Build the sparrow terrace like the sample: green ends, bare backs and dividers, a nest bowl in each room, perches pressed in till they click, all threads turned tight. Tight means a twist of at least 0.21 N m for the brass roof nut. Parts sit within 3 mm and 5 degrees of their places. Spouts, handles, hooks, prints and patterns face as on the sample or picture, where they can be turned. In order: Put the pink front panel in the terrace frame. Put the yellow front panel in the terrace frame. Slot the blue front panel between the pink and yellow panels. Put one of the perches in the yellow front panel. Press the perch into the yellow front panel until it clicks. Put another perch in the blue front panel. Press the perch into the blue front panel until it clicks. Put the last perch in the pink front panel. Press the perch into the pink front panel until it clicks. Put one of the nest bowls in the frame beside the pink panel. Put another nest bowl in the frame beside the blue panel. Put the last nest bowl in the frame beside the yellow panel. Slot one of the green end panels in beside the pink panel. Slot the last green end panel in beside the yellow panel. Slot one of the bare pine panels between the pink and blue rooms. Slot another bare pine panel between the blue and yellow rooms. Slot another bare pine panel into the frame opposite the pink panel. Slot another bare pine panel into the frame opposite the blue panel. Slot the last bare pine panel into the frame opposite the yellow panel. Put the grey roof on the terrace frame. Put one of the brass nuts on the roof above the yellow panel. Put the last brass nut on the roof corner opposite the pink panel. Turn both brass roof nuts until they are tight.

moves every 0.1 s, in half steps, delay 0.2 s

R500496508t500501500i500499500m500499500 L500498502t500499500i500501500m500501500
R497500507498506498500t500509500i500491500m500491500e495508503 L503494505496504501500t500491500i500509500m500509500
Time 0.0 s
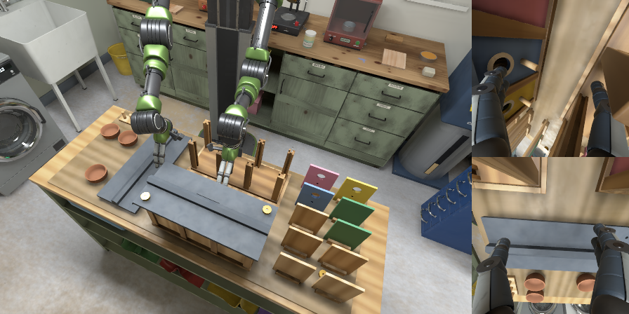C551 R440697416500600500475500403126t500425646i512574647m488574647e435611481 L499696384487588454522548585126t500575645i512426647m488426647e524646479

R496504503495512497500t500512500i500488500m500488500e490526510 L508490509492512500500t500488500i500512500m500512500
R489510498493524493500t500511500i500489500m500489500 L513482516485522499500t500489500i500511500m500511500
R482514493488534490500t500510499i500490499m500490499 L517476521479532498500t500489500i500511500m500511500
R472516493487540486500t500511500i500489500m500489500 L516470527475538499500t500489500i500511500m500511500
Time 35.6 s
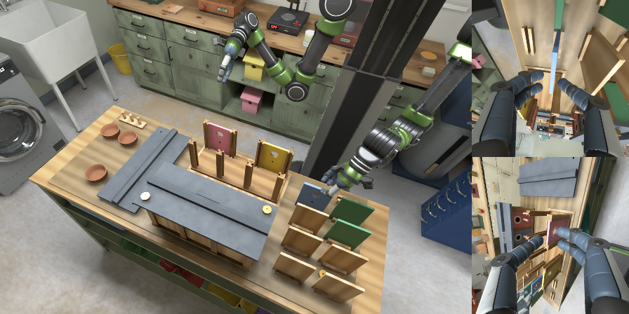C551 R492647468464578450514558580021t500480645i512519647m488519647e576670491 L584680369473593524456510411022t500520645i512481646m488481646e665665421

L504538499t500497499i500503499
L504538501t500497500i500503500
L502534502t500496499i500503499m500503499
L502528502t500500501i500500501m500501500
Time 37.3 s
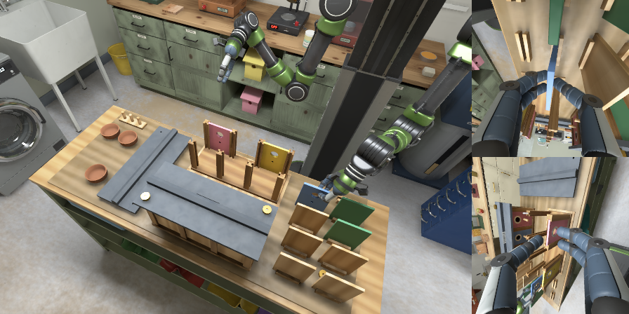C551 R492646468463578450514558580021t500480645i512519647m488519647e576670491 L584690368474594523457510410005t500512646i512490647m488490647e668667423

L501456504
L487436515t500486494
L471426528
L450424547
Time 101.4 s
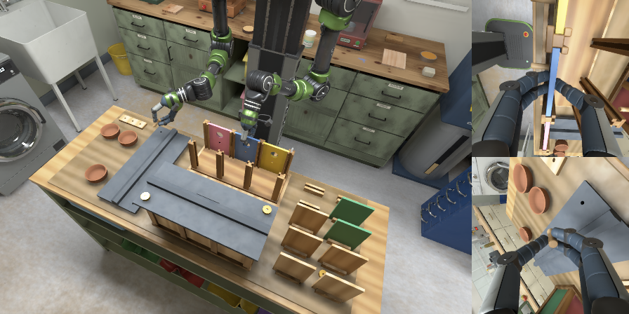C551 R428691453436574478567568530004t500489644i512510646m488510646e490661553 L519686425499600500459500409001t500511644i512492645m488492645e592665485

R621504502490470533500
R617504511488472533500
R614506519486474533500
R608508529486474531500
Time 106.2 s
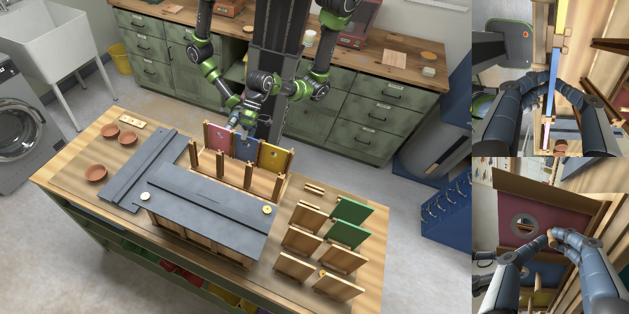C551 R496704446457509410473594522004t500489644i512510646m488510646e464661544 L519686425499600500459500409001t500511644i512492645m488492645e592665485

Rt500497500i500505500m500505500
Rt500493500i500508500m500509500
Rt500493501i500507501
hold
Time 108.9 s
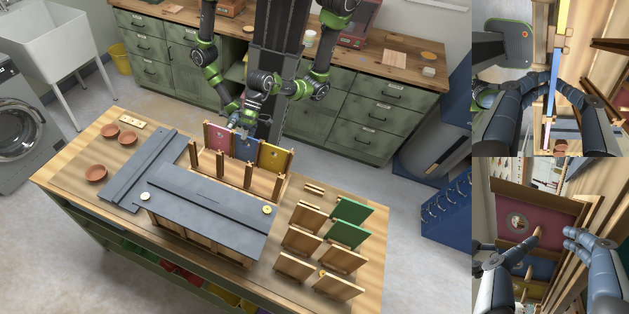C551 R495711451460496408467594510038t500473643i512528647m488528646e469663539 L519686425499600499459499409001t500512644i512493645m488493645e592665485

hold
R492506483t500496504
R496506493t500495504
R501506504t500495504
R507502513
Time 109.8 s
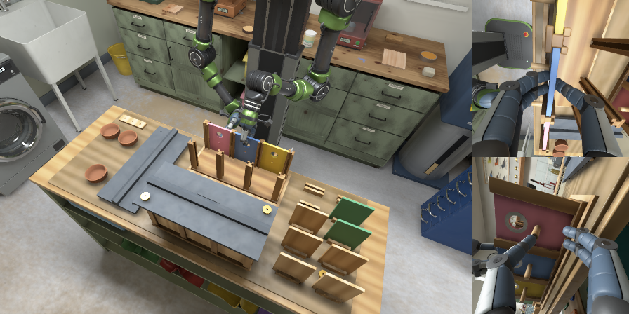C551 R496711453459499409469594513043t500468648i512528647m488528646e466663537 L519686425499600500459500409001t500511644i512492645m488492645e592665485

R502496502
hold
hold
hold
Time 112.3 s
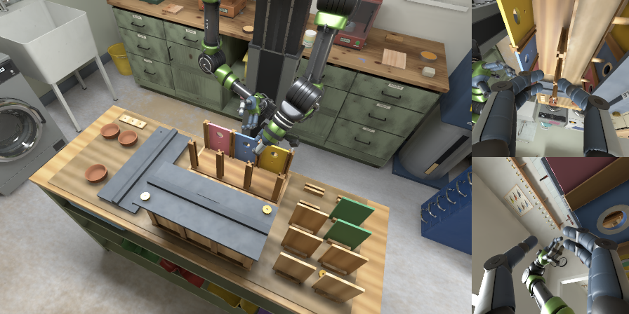C551 R515669435461482410541585466040t500471645i512528647m488528646e479665530 L526655389468589532454515412021t500520646i512482646m488481646e574660451

R482420471467500466500 L522434387529502531500
R474420473465500468500 L522436387529502531500
R468422474465500468500 L521438394526502529500
R462424475465502468500 L517448413521502524500
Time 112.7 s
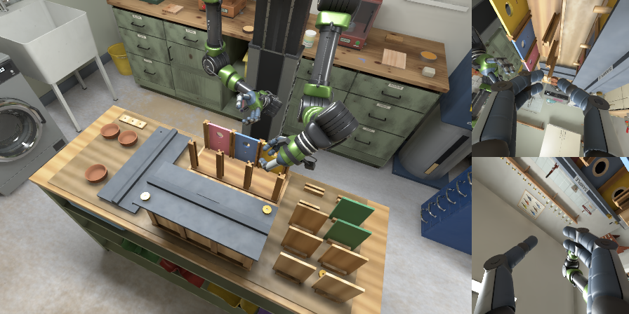C551 R513654429457474414557566451040t500471645i512528647m488528646e484666526 L529643369453574548449521416021t500520646i512482646m488481646e576650429

R456426476465502468500t500495500i500505500m500505500 L511460436516500519500
R451426479463504469500t500487500i500513500m500513500 L505476464510500510500
R445430483463504471500t500479500i500521500m500521500 L501486485
R441432483463504471500t500474500i500526500m500526500 L500494498500500502500
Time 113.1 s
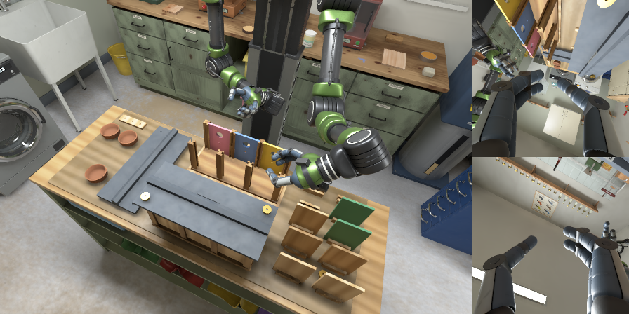C551 R506641424450465420568542439044t500469645i512530647m488530646e487665523 L533635354444559557445525420021t500520646i512482646m488481646e579637414

R436436485463504471500t500479500i500521500m500521500
R432438485461504471500
R428444486461504471500
R422448487461504471500
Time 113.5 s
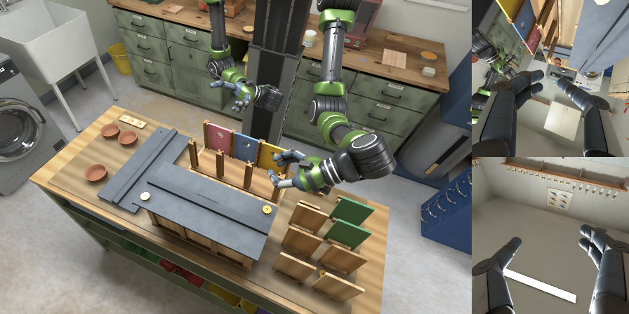C551 R495629420442458430571515431096t500442646i512556647m488556647e490665518 L533634352443558558445525421021t500520646i512482646m488481646e580635412

R418454490464506473500m500501500
R415456493462506473500
R411460494462506473500
R407466495462506473500
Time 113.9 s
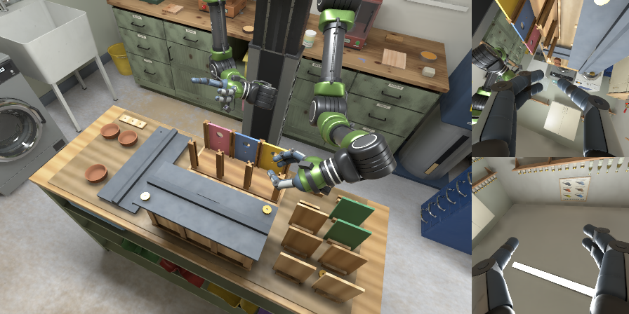C551 R481620418432454443569486429102t500439646i512559647m488559647e492664512 L533634352443558558445525420021t500520646i512482646m488481646e580635412

R403472495462508473500
R399478496462508473500
R396482499462508473500
R394488499462506473500
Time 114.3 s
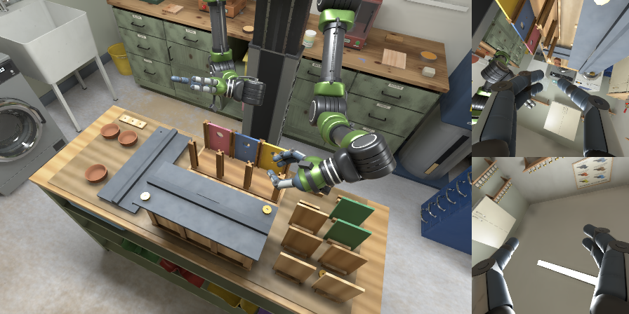C551 R465614416422454457562459433102t500439646i512559647m488559647e492663506 L533634352443558558445525420021t500520646i512482646m488481646e580635412

R392494500462506473500
R390500500461508471500
R390506502461508471500
R388514502464508473500
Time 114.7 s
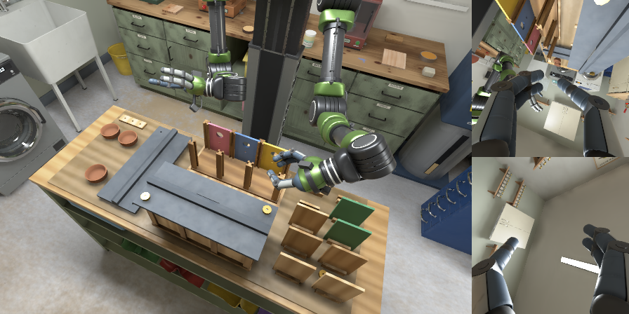C551 R446612416414459470551435443102t500439646i512559647m488559647e490662500 L533634352443558558445525420021t500520646i512482646m488481646e580635412

R386520503464508473500
R385524505463510471500
R385528507463510471500
R387536509463510471500
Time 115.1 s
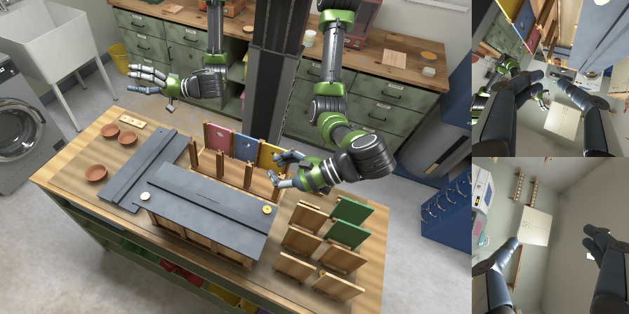C551 R426615416406469483535416458103t500439646i512559647m488559647e485660494 L533634352443558558445525420021t500520646i512482646m488481646e580635412

R390542510465512470500
R393548514465512470500
R393550514465514470500
R395556517467514470500
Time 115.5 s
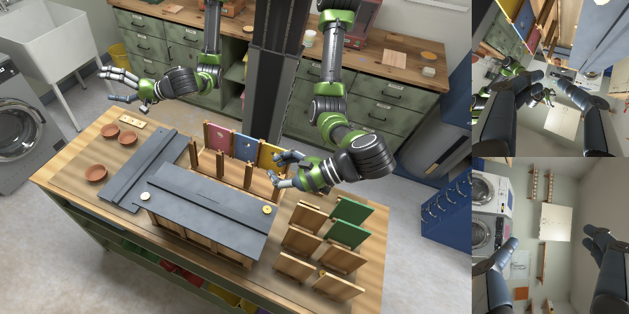C551 R406622417401484496517404476103t500439646i512559647m488559647e478658489 L533634352443558558445525420021t500520646i512482646m488481646e580635412

R400558520467514468500
R405562524469516468500
R410564527469516468500
R414566528471518467500
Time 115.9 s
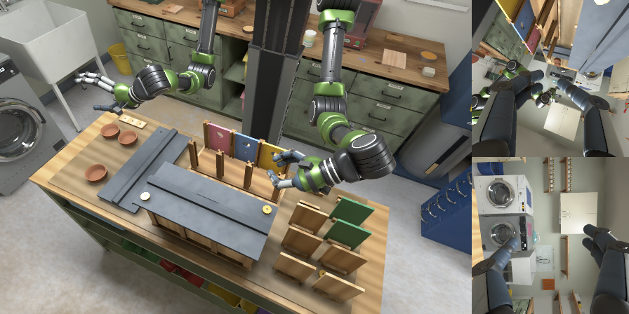C551 R387633419400502506497400496103t500439646i512559647m488559647e470656486 L533634352443558558445525420021t500520646i512482646m488481646e580635412

R419568531471518467500
R427570533473520467500
R435568534475518468500
R458546525483514479500
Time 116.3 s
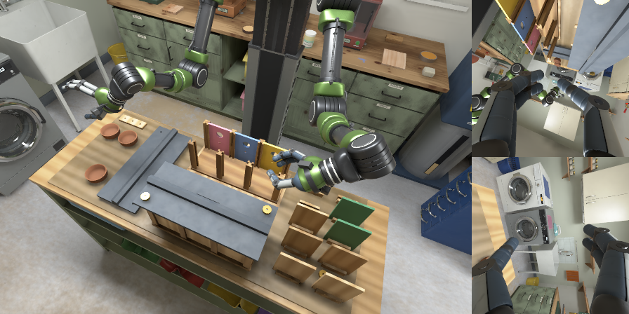C551 R372645424404524515478404515103t500439646i512559647m488559647e462653485 L533634353443558558445525420021t500520646i512482646m488481646e580635412

R480522514490506490500
hold
hold
hold
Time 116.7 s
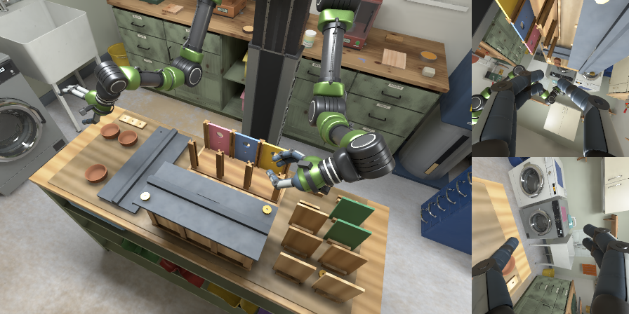C551 R365653428409537519469409526103t500439646i512559647m488559647e456652486 L532634353443558558445525420021t500520646i512482646m488481646e580635412

hold
L498498502
R499498504
L497498505
hold
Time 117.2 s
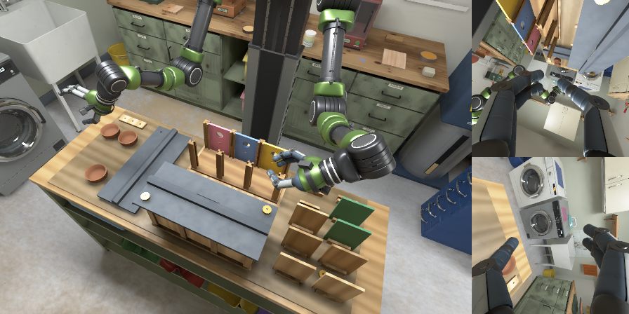C551 R365653428409537519469409526103t500439646i512559647m488559647e456652486 L532634353443558558445525420021t500520646i512482646m488481646e580635412

hold
hold
R483524516493508487500
R463550530485516477500
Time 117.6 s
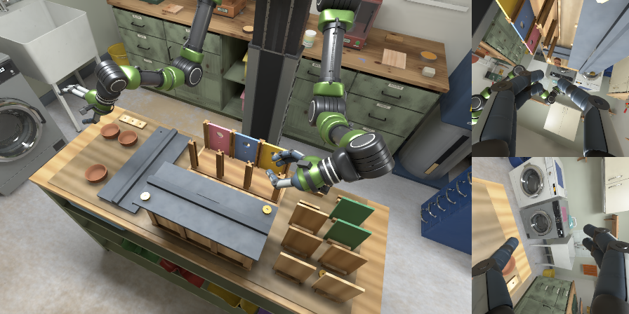C551 R365653428409537519469409526103t500439646i512559647m488559647e456652486 L532634353443558558445525420021t500520646i512482646m488481646e580636412

R451568541479522468500
R454574544477522466500
R462574544476522464500
R471572547478522464500
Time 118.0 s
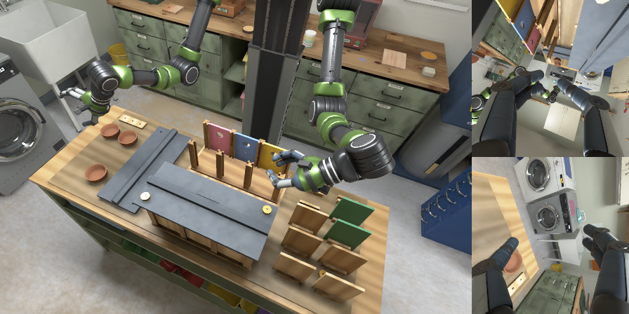C551 R360660431415548523461415535103t500439646i512559647m488559647e452651487 L532634353443558558445525420021t500520646i512482646m488481646e580636412

R477570548478522464500
R481568547480522463500
R487568548480522463500
R493566546480522463500
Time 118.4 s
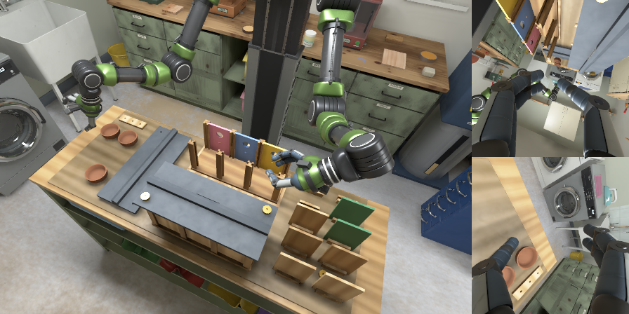C551 R354674439432568526450430552103t500439646i512559647m488559647e445649490 L532634353443558558445525420021t500520646i512482646m488481646e580636412

R499566547480522461500
R506564548482520461500
R510562547482520461500
R516560546480518461500
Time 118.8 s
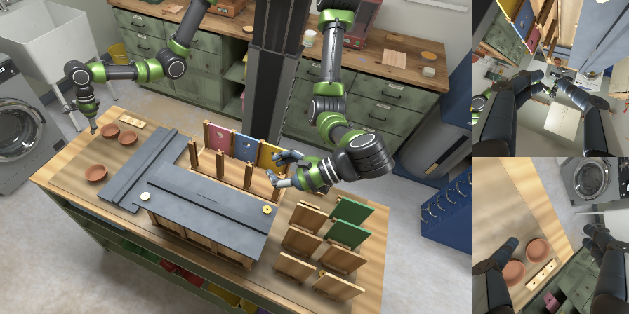C551 R353687447453585525444450566103t500439646i512559647m488559647e439648494 L532634353443558558445525420021t500520646i512482646m488481646e580636412

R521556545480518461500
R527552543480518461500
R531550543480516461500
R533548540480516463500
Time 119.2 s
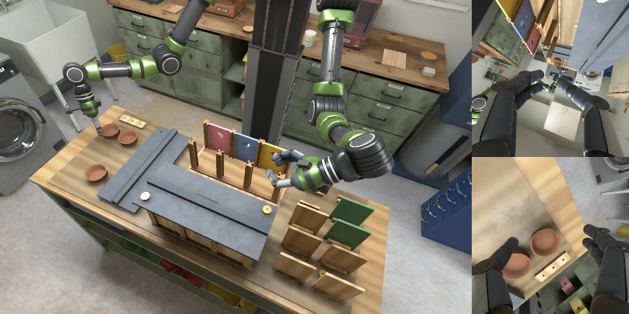C551 R356698455477596518443472577103t500439646i512559647m488559647e434647499 L532634353443558558445525420021t500520646i512482646m488481646e580636412

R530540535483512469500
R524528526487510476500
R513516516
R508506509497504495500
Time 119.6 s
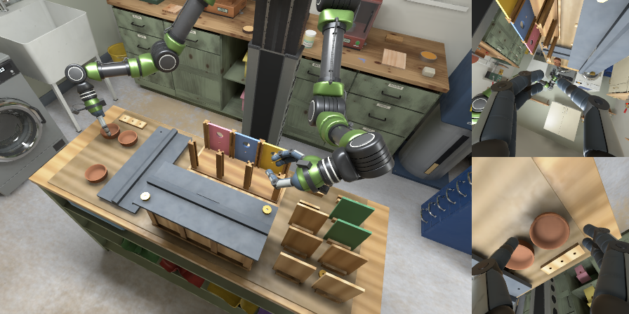C551 R361707462501600508447494584103t500439646i512559647m488559647e432646505 L532634353443558558445525420021t500520646i512482646m488481646e580636412

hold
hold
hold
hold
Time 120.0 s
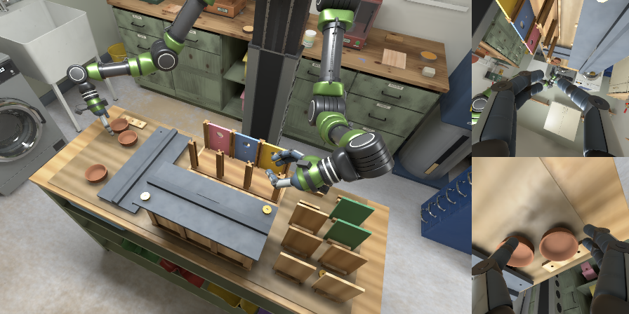C551 R363710463507600505449499586103t500439646i512559647m488559647e431646506 L532634353443558558445525420021t500520646i512482646m488481646e580635412

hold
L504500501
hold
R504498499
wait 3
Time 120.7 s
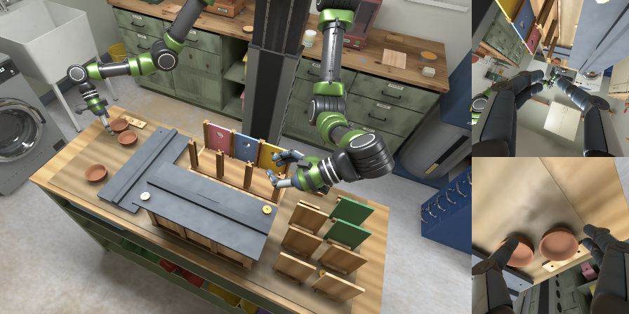C551 R363710463507600505449499586103t500439646i512559647m488559647e431647506 L532634353443558558445525420021t500520646i512482646m488481646e580635412

R506498507498508500500
R511498514498518500500
R519498523500532500500
R526498527500540500500
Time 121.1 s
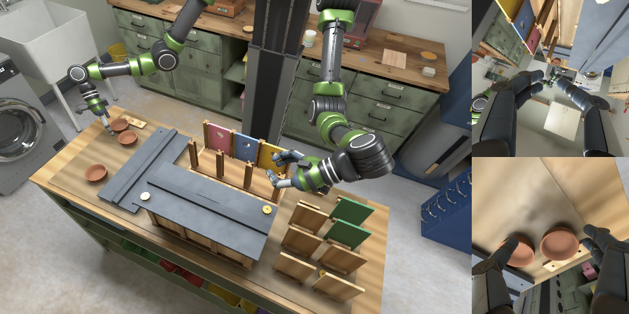C551 R364710464507600504451500587103t500439646i512559647m488559647e432647506 L532634353443558558445525420021t500520646i512482646m488481646e580635412

R531498532500544500500
R532498534500544500500
R526498529500538500500
R519498523500528500500 L502498502
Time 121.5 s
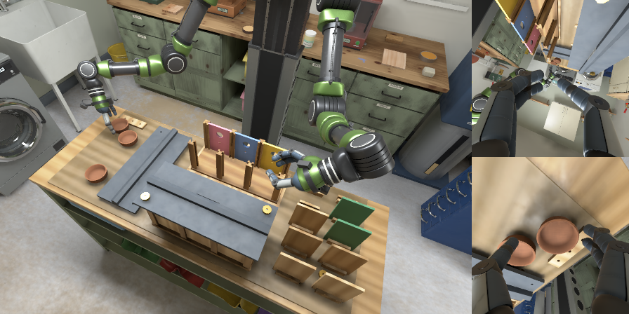C551 R368709468508600502473500596103t500439646i512559647m488559647e439653511 L532634353443558558445525420021t500520646i512482646m488481646e580635412

R511498514500516500500
R506500509500508500500
hold
hold
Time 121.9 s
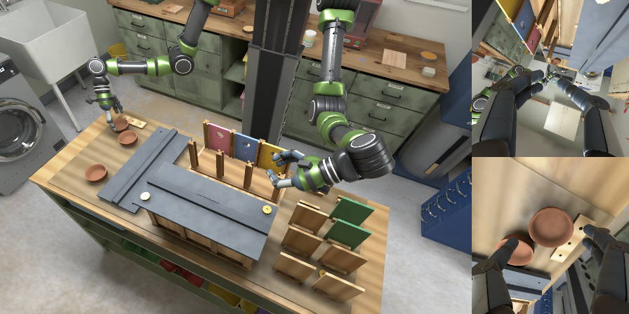C551 R371709472508600501489500599103t500439646i512559647m488559647e446657514 L532634353443558558445525420021t500520646i512482646m488481646e580635412

hold
R502514502
R500530502t500504500i500497500m500496500
R501540504t500505500i500496500m500495500
R501538504t500505500
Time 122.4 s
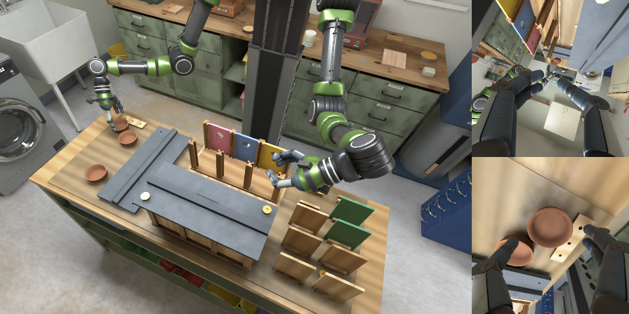C551 R371710472508600501490500600103t500439646i512559647m488559647e447657514 L532634353443558558445525420021t500520646i512482646m488481646e580635412

R501534504i500499500m500498500
R500528502t500507500i500495500m500495500
R502518502t500503500i500499500m500498500
Rt500499500m500499500
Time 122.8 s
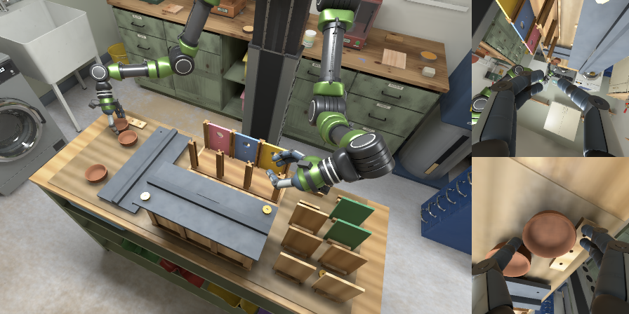C551 R371717472509600501490500599094t500444645i512555647m488555647e447657515 L532634353443558558445525420021t500520646i512482646m488481646e580635412

Rt500497500m500502500
Rt500505500i500496500m500496500
Rt500512500i500488500m500489500
Rt500511500
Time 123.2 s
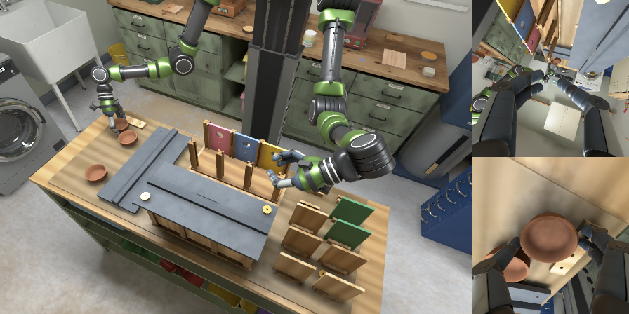C551 R371719472508600502490499599091t500446646i512555647m488553647e447657514 L532634353443558558445525420021t500520646i512482646m488481646e580635412

Rt500505500i500487500m500495500
Ri500498501
Rt500507500i500500501m500493500
Rt500512499i500495501m500489500
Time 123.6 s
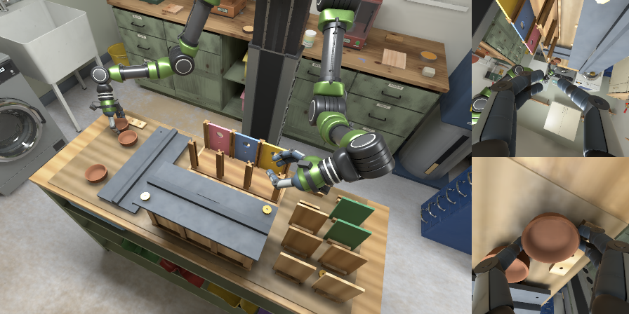C551 R371719473508600502490499599076t500454646i512548646m488546647e447657514 L532634353443558558445525420021t500520646i512482646m488481646e580635412

Rt500513498i500493500m500488499
R502496502t500514498i500490499m500485499
R502478502i500490499m500484499
R506456501t500514499
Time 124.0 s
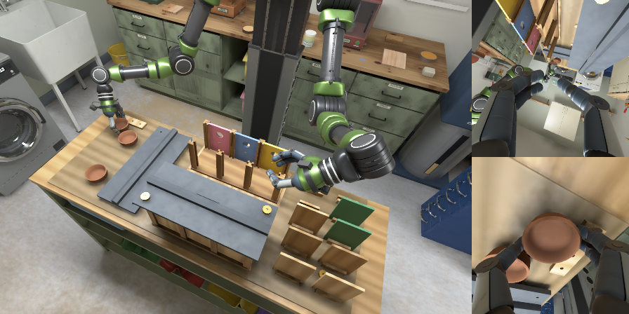C551 R371719472508600502490499599073t500456645i512546647m488547646e447657514 L532634353443558558445525420021t500520646i512482646m488481646e580635412

R522434498498498500500
R544426493498496500500
R571424486498492500500
R593428477498488500500
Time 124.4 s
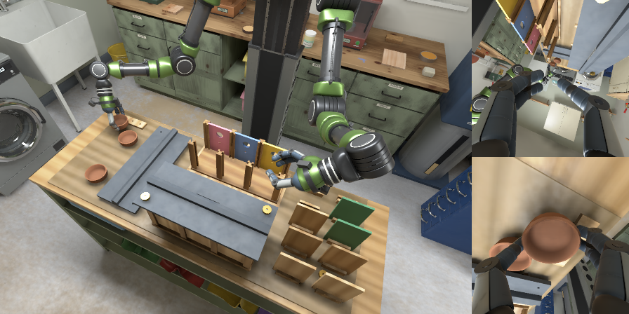C551 R372712472508600501489500599073t500456645i512546646m488546646e448658515 L532634353443558558445525420021t500520646i512482646m488481646e580635412

R610436471498486500500
R616442466498484500500
R617448462498484498500
R618452457496482499500
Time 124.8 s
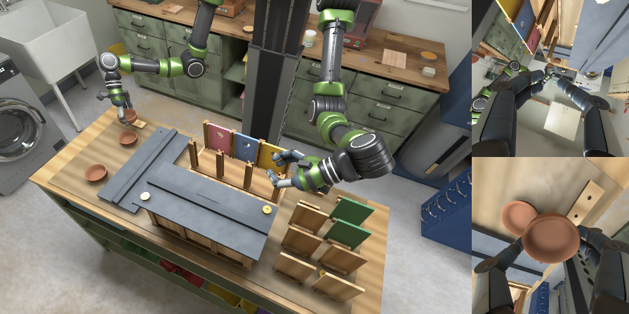C551 R389700468507600500482501598073t500456645i512546646m488546646e459661516 L532634353443558558445525421021t500520646i512482646m488481646e580635412

R617456456495480497500
R617456454495478497500
R615456452495478497500
R614456450495476497500
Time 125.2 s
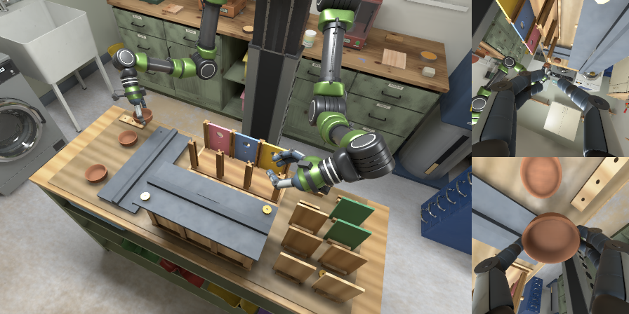C551 R409691460507600499472503596073t500456645i512546646m488546646e470664518 L532634353443558558445525421021t500520646i512482646m488481646e580635412

R614456450495474497500
R614456450497472496500
R614456450497472496500
R614456450497472496500
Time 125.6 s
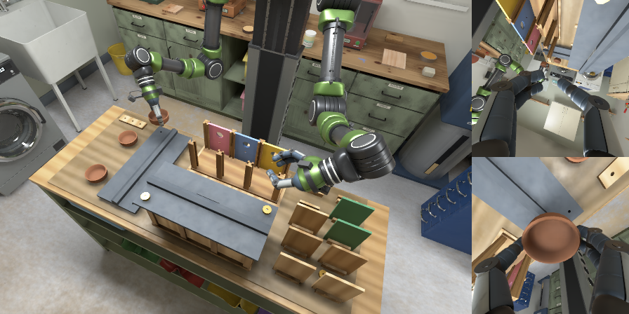C551 R430684451508600498458505590073t500456645i512546646m488546646e477665519 L532634353443558558445525420021t500520646i512482646m488481646e580635412

R614458448497470496500
R616460448497468496500
R615466446500466498500
R617474443502466500500
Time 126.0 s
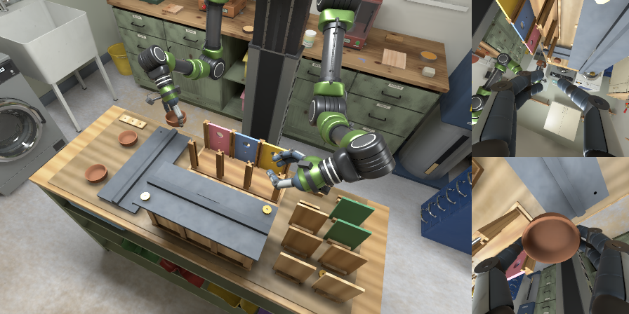C551 R450676442510600499442507581073t500456645i512546646m488546646e479665518 L532634353443558558445525420021t500520646i512482646m488481646e580635412

R616488439504466501500
R613504436505468503500
R603530436505470505500
R588558441505474505500
